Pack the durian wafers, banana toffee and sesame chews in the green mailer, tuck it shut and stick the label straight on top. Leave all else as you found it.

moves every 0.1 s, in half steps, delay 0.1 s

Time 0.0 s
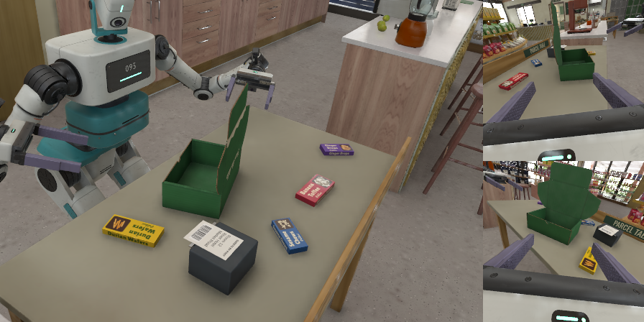C532 R415642469595525518520495402128e331684499 L519644575484521404401495516128e476674667

hold
R500496500 L500496500
R500486500e500486500 L500486500e500486500
R500474500e501472502 L500474500e498472501
R500462500e501462502 L500462500e500462500
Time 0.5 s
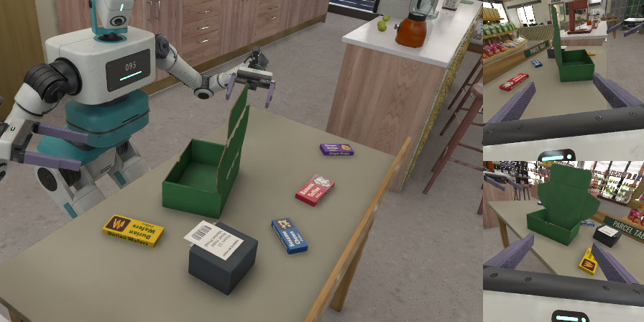C532 R415641469595525518520496402128e330683499 L519643575484521404401495516128e476673667

R500452500e498456494 L500454500e502456499
R500448500e498454492 L500450500e504454501
R500452500e498456494 L500452500e504456501
R500460500e500460500 L500460500e500460500
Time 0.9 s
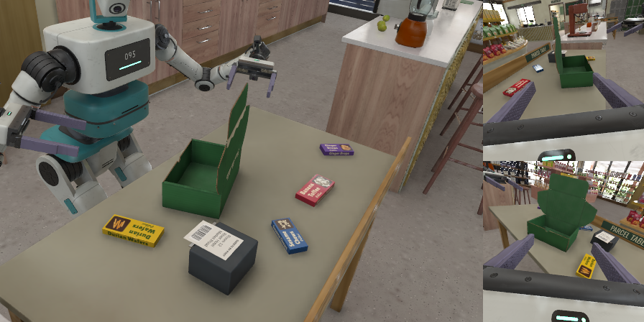C532 R415630469595525518520495402128e330673498 L519632575484521404401495516128e476664667

R500462500e501462502 L500462500e498460501
R500462500e501462502 L500460500e500460500
R500460500e500460500 L500458500e500460500
R500460500e500460500 L500460500e499460498
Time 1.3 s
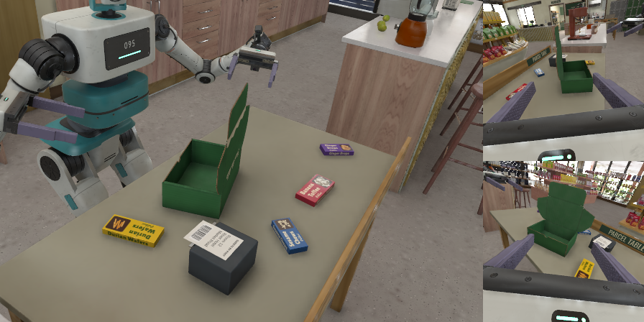C532 R415621469595525518520495402128e330664497 L519623575484521404401495516128e476655667

R500460500e501460502 L500462500e498460499
R500458500e501458502 L500458500e500458500
R500458500e500458500 L500456500e500458500
R500460500e500460500 L500460500e500460500
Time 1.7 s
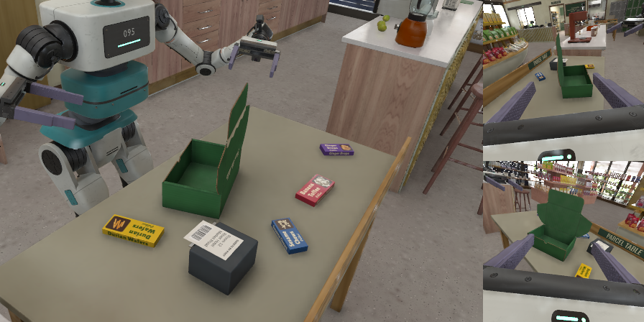C532 R415612469595525518520495402128e330655498 L519614575484521404401495516128e476646667

R500464500e501462504 L500464500e498462501
R500472500e503466512 L500474500e494466500
R500486500e503480510 L500486500e494480500
hold
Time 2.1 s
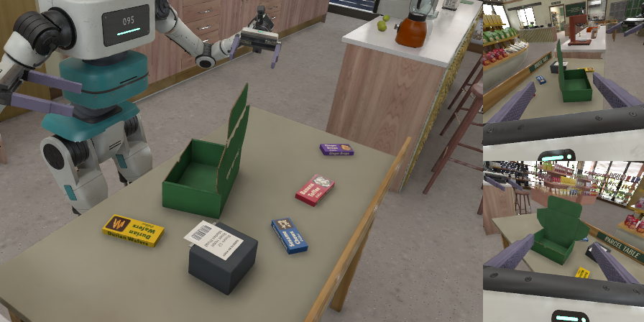C532 R415605469595525518520495402128e330647498 L519607575484521404401495516128e476637667

hold
hold
hold
R502500499500500500460 L500500500500500500460
R509512495499502504460 L500506500506500498460
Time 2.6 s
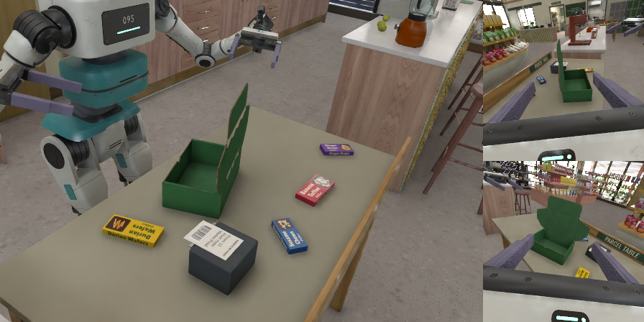C532 R415605469595525518520495402128e331646499 L519607575484521404401495516128e475637667

R518526491501506510460 L501516502512500499460
R533546484501512516500 L501528504518498497466
R545562476500514523460 L504540505524498495500
R554576472502516529475 L504550507530498495500
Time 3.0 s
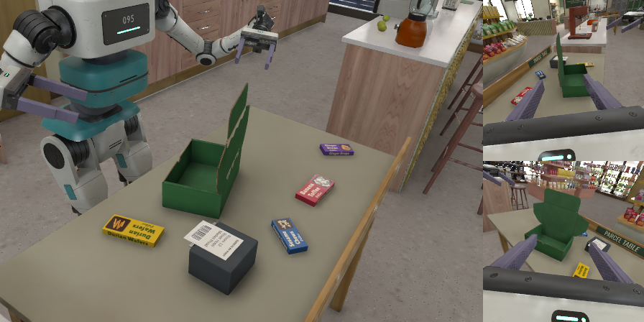C532 R419610467594532514516497401105e330646499 L519610575485529406401496515088e476635669

R557584468503520530500 L504554507534498494500
R557586468501520533500 L505556509534498494500
R556584469501518533500 L505558511534498494500
R551580468501518533500 L505558511536500494500
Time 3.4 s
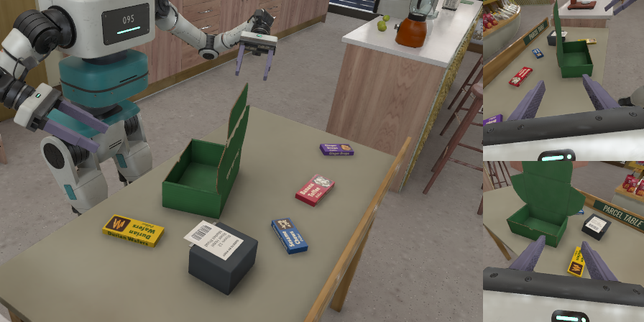C532 R431628461585552503503501400080e328641493 L520622577488551415401496512084e479629673

R547576467504518534500 L505558509536498494500
R543574469504518534500 L505558511536498494500
R538572468504518534500 L506558513534498494500
R530566462504516534500 L504550513529498493500
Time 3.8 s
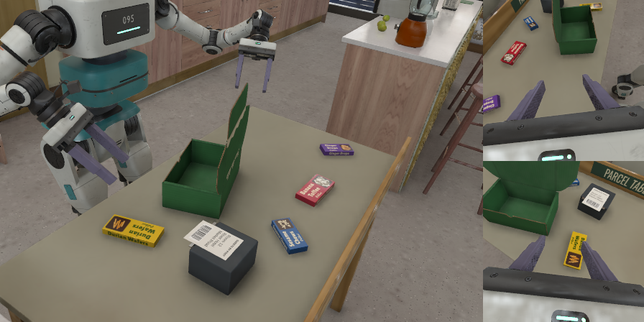C532 R442645454570572495491503400080e332632477 L521635579491572431401498511084e483624673

R519562457503516532500 L503540510526498495500
R502556458503516530500 L502528506518500497500
R491548463502512527500 L501518504512500499500
R493538475501508516500
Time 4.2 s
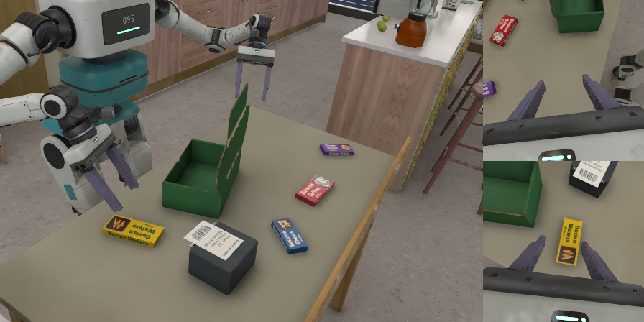C532 R446659446549587491478502402080e341620462 L522644581495584446400500509084e485622671

R499530488500504508500 L500502500
R501518496
hold
hold
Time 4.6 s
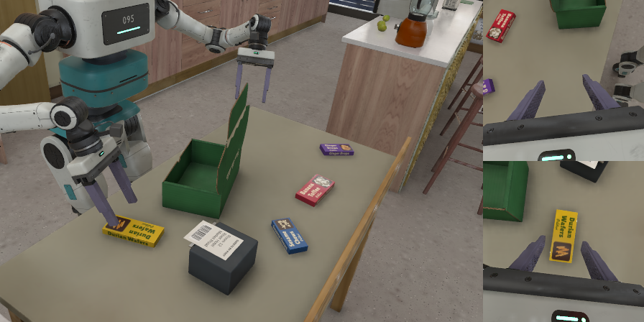C532 R446665442541591489475500403080e345620461 L522645581495586448400500509084e486622670

hold
R508514500500500500497
R516530497
R521542494
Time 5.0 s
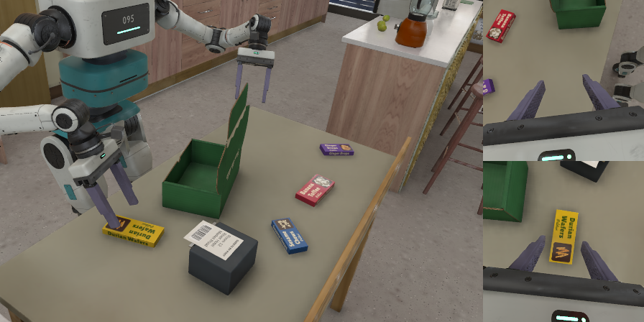C532 R447667442541591489475500403078e346620461 L522645581495585448400500509084e486622670

R521546494499500498497
R519540494
R513530496500500500497
R508516500
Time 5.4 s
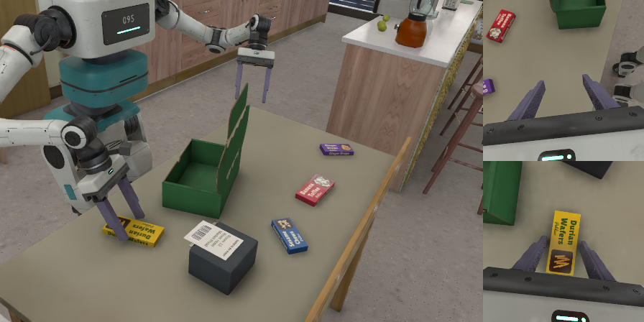C532 R451676441541590489475500403071e349626462 L522645581495585448400500509084e486622670

R504504499500500500497
R500500500
R498500501500502500497
hold
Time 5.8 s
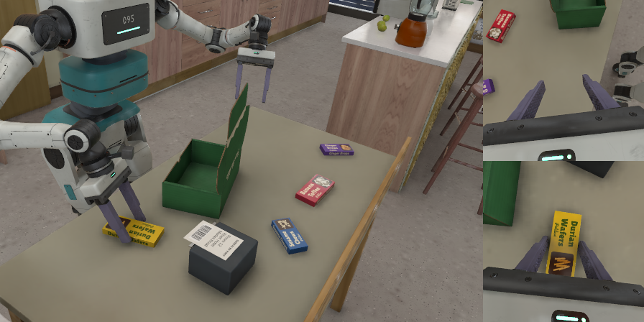C532 R451678441541591490475500403065e351627463 L522645581495585448400500509084e486622670

R500500500500500500497
hold
R500500500500500500497
hold
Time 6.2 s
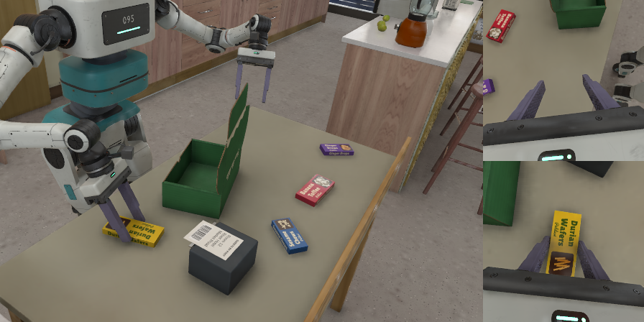C532 R451678441541591489474500403059e351627463 L522645581495585448400500509084e486622670

R500500500500500500497
hold
R500500500500500500497
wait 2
R498484501499496498497e498500501
R499468502499490498500e494490495
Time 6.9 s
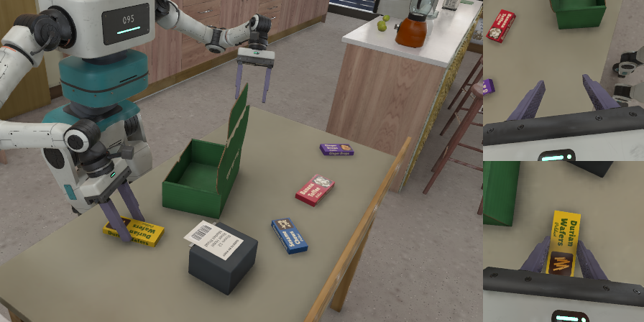C532 R451678441541591489475500403057e351627463 L522645581495585448400500509084e486622670

R497456505499484498500e493478490
R497450505499478498500e492472488 Le501506496
R497450505501470496500e492474488
R498452507501466496500
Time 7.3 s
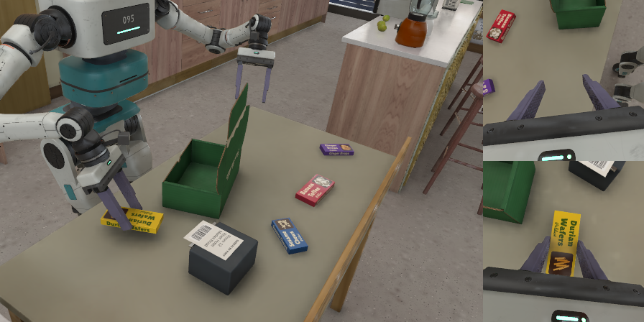C532 R451668442544590495489500401057e349623461 L522645581495585448400500509084e486622670

R498454509499466496500
R503454510499464496500
R508450512499464496500
R513450515499466498500
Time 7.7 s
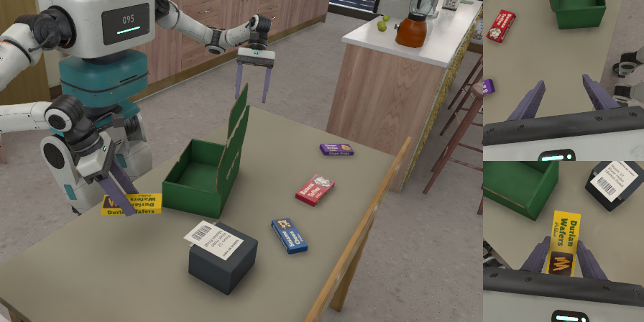C532 R451659444547588505512500401057e349618458 L522645581495585448400500509084e486623670

R527462521500470500500
R541474525502474501500
R539480520501482502500
R526484509501490502500
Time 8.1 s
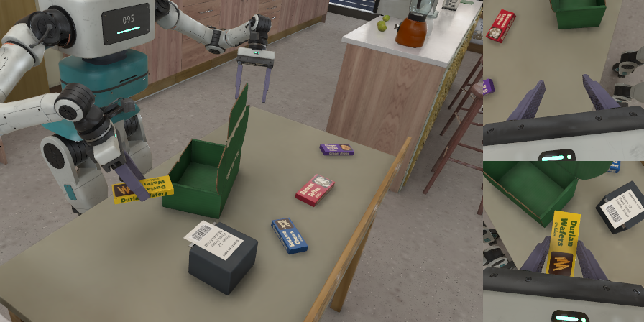C532 R458650449544588517536500407057e359618455 L522645581495585448400500509084e486623670

R511490503500496500500
R504496501
hold
hold
B504500499
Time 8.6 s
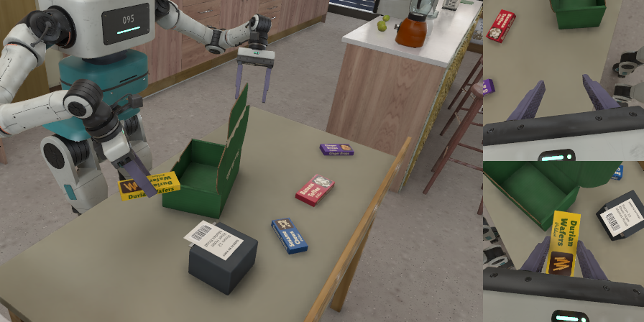C532 R460648449543588518539500408057e364618455 L522645581495585448400500509084e486623670

R500500500 B514500496
B528500493
B542500490
B552499487
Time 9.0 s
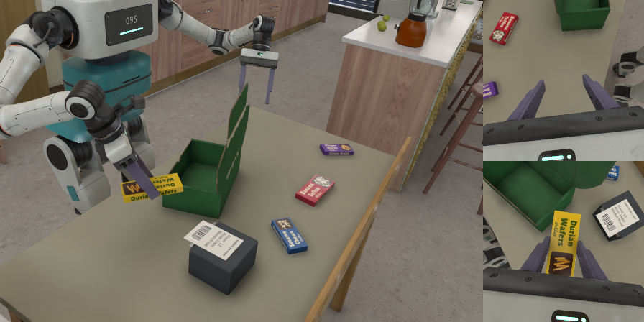C532 R463648446544588518538500407057e368618452 L527645577495585448401500510084e492623666

B558499485
B559499485
B555499486
R501500502500498500500 B547500488
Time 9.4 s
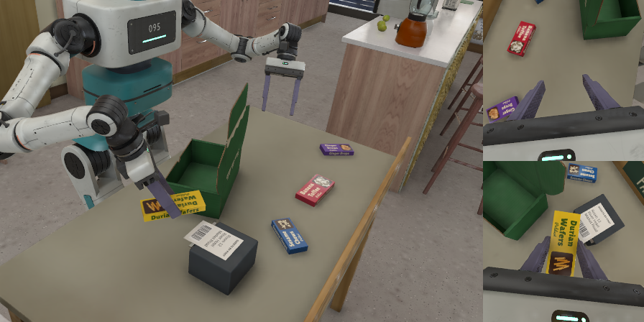C532 R479648431544588516534500406057e383618441 L548645559492585449401500514084e516623649

R498498501 B535500491
B521500495
hold
hold
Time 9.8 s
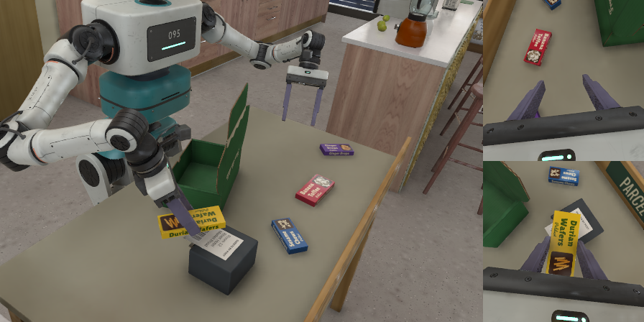C532 R489648420544588515532500405057e394618434 L561645547491586449402500517084e532623638

R489498514500496500500 L503506489500504500500 B500500500
R483502528498490501500 L512516471502510501500
R473508543498482501500 L522526448504518501500
R462506561498474501500 L526528432504522499500
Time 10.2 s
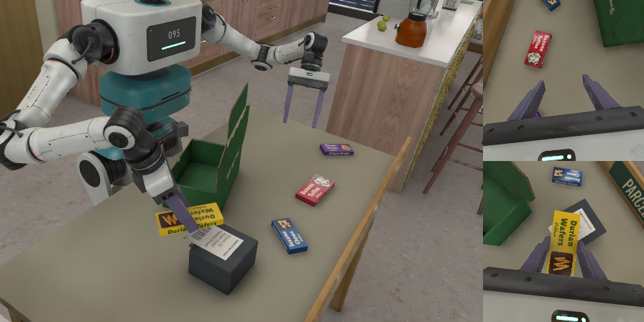C532 R487648423544589516535500406057e392618434 L562647544488586450402499521084e534623634

R456506578496470501500 L531528420506526498500
R460508589496466501500 L538530410505528496500
R472508596498464501500 L541532405505528494500
R487506596499464502500 L540534409504526493500
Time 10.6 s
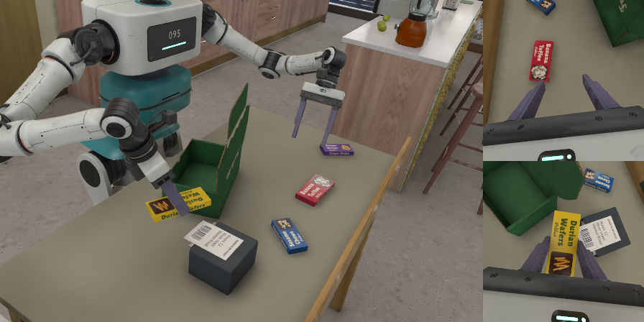C532 R479650439539589522555497416057e382615435 L569653527479588456408498540084e541622612

R498506592499464502500e534530502 L534536419502524491500
R508504589501464502500e549536502 L528540433500520492500
R513504588501464502500 L518536455500512494500
R516502583501464502500 L509530474
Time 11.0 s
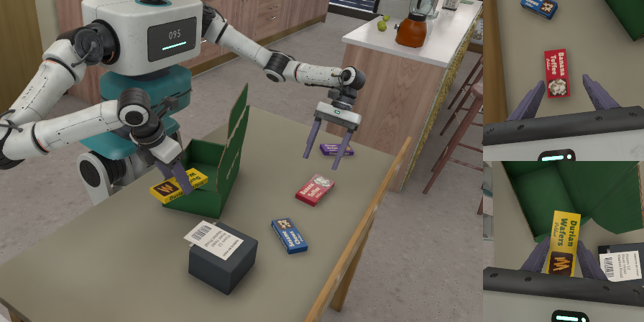C532 R477651457532590530573497432057e388620436 L575660511476589462416500555084e543615589

R515502573501468502500 L503518491
R515504558502474501500 L501506498499500498500
R511504543502482501500
R506504527500488500500e522500498
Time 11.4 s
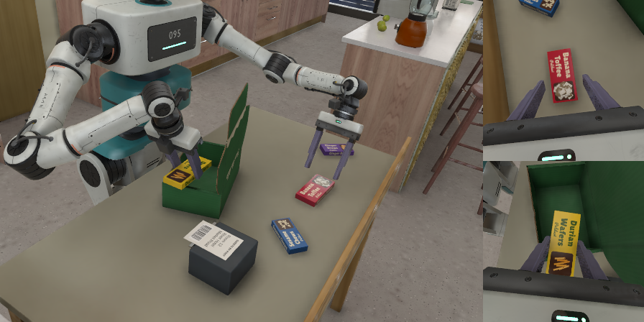C532 R480652474522591536588498452057e401625436 L577665506476590463418502558084e543615585

R504502513500494500500
hold
hold
hold
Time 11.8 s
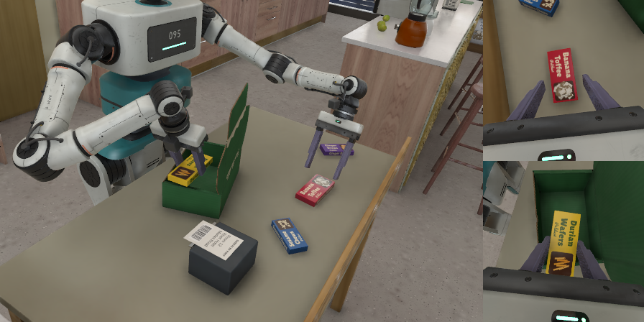C532 R482653479519591538591499459057e404625436 L577665506476590463419502558084e543615585

R503502510502496499500
R504506522500488500500
R509514537501480502500e529498500
R512524549501476502500e538498501
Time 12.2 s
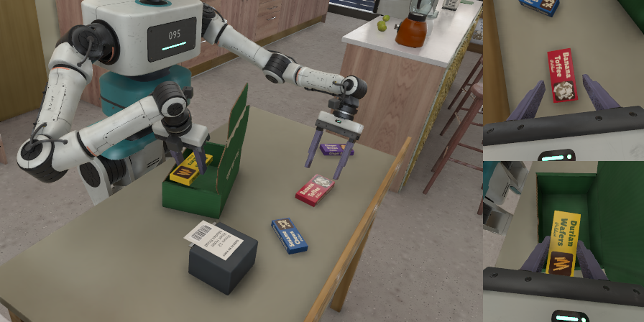C532 R482654482516590540593499464057e406626437 L577665506476590463418502558084e543615585

R514544556501478502500
R515564558500482500500
R512568542500490500500
R507562525502496499500
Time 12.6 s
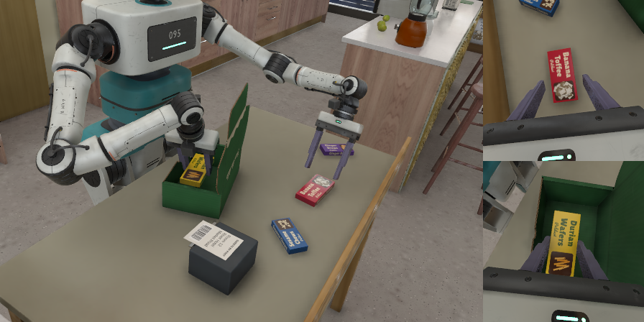C532 R486665494509590542598500479057e414629439 L577665506476590463418502558084e543615585

R503548512
R501536504
R501526502
R501520502498500501523
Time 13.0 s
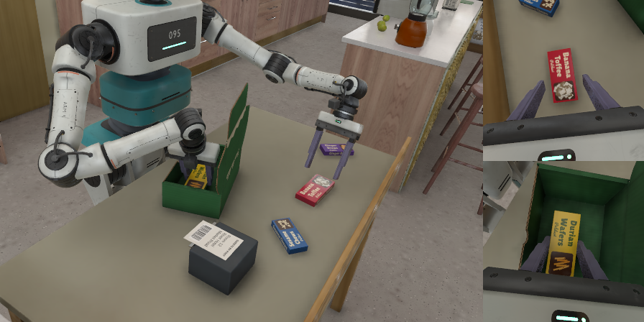C532 R486675496508590543598500480057e413634442 L577665506476590463418502558084e543615585

R500512500
hold
hold
hold
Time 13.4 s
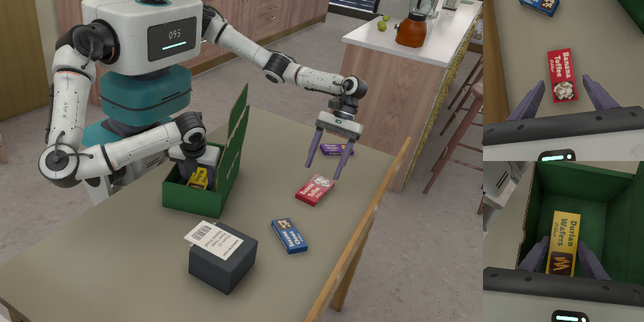C532 R486677496508590542598500480074e413634443 L577665506476590463418502558084e543615585

R500500500
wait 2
R500484500 L498514492500500500497
R499466496502502499500 L495530485
R498444486503504497500 L490542480
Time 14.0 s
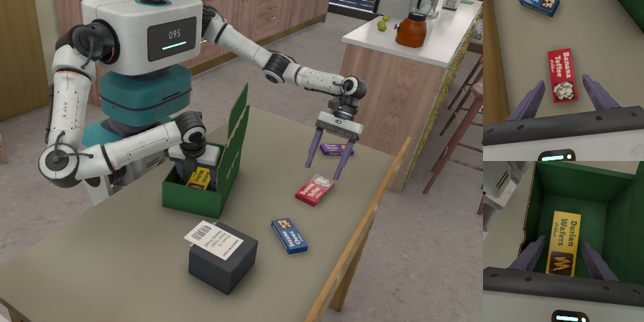C532 R486675496508590542598500480080e413634442 L577666505476590463418502558084e542615585

R496428472503508495497 L488546481500500500497
R494424452507514494500 L489542484
R493428433510520491500 L494530487500500500497
R488440418512524490497 L497514490
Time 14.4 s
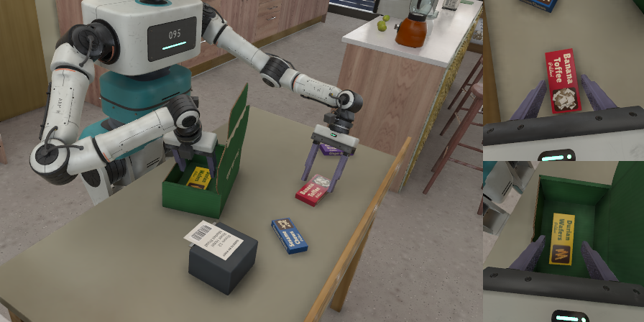C532 R486661490514589544596498474077e410628438 L575675501476590463419502558078e540617581

R485454408512524490500e419464486 L499504496499500498497
R486468402512524490497 L500500500
R485476398510524491500 L501500502500498500497
R484482396510524491500
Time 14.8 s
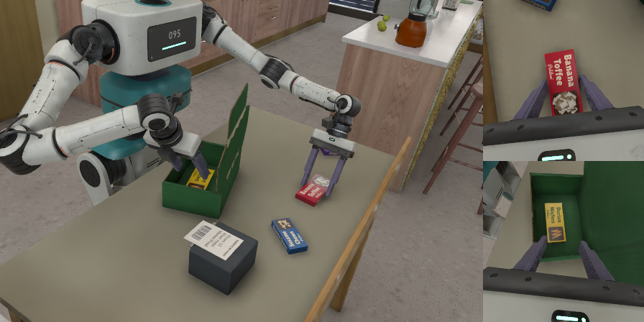C532 R483651471529583547590494456071e392620435 L574677500477590463419502558072e540618581

R484484396508524493500 L500500500500500500497
R480484395508526493500
R478482396507526494500 L500500500500500500497
R474482397507524496500e464472506
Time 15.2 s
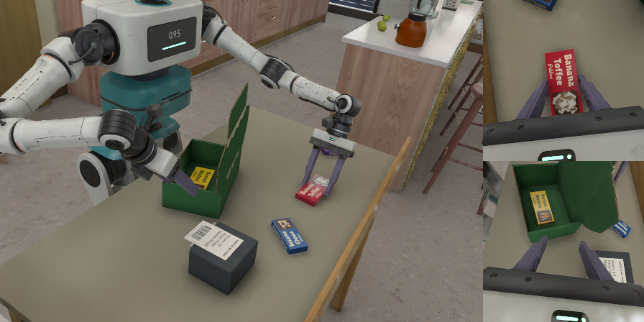C532 R479647448543578546579492440071e379610435 L574677500477590463418502558066e540618581

R472480398507524496500
R470480398505526496500 L500500500500500500497
R467478401504526499500
R463478403504524499500
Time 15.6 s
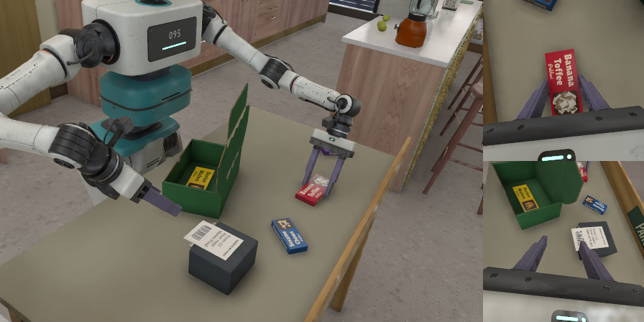C532 R473642425554573541566493425071e373604436 L574677500477590463418502557064e540618581

R460476401504524499500
R459474402504524501500
R457474404504524501500
R455474405504526501500
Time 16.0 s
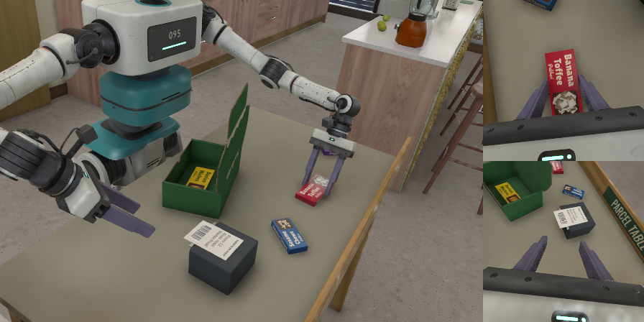C532 R464637404561571533551496414071e372600435 L574677500477590463418502557064e540618581

R456474407502526501500
R460476414503522503500
R466482429503518503500
R476488449501514502500
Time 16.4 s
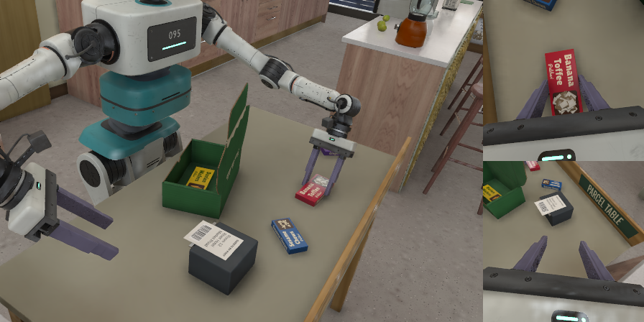C532 R455631386566571525537498407071e376599433 L574677500477590463418502557064e540618581

R483492465501510502500
R493496483
hold
hold
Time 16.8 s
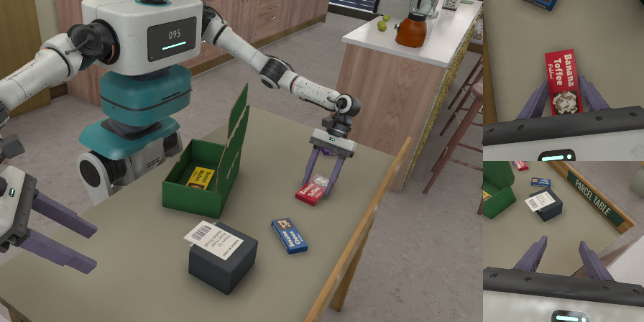C532 R451629376568571520528500404071e381599431 L574677500477590463418502557064e540618581

hold
L501484502
L501464504500502500500
L501438504504504499500
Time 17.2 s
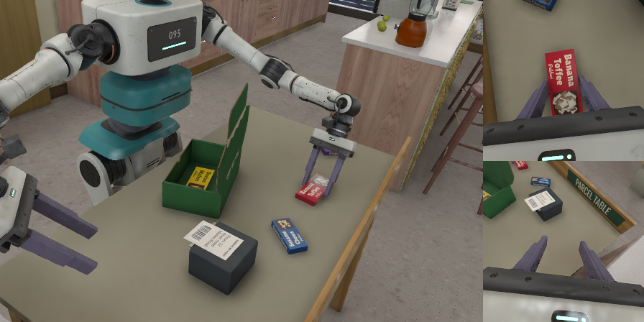C532 R451629376567571520528500404071e381599431 L574676500477590463418502558064e540618581

L494430500508506500500e508468483
L475466486508508500500e496486474
R499500498 L464508475508508498500
L473506481507506496500
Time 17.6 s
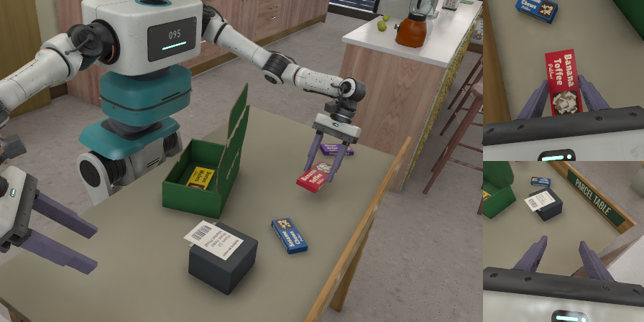C532 R451629376567571520528500404071e381599431 L572665500476592468421500561064e541613579

L489482493503504497500
L498480499
hold
hold
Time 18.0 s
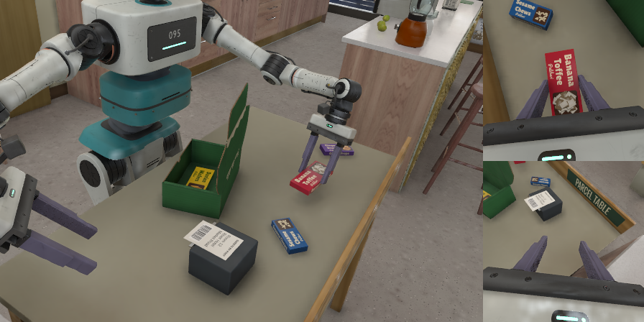C532 R451629376567571520528500404071e381599431 L569664497477593472423500564064e540613576

L500500500
hold
B499500505
B498500514
B496500524
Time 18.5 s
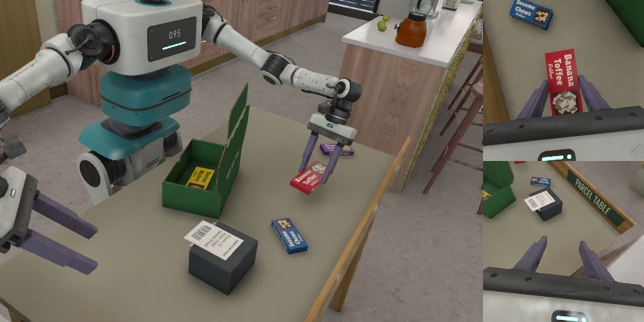C532 R451629376567571520529500404071e382599431 L569664498477593471422500563064e540613577

R502498501 L501500502 B493500534
B491500543
R501500502 L499498504 B490499551
R502500501 B490499559
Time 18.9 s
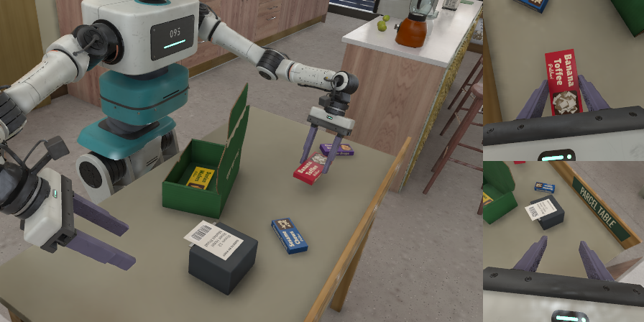C532 R467629380565571527538500407071e392599428 L572664513480593469417500555064e536613589

B488499565
B487499570
L501498502 B486499575
R500500500 B486499578
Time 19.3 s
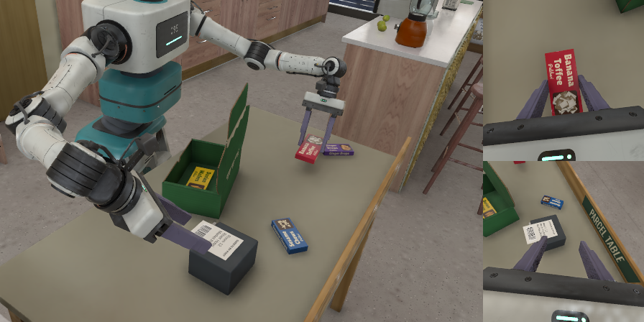C532 R497629393558571539555500417071e414599426 L574664544486593466408500538064e524613612

B485499580
B485499580
B485499580
B486499578
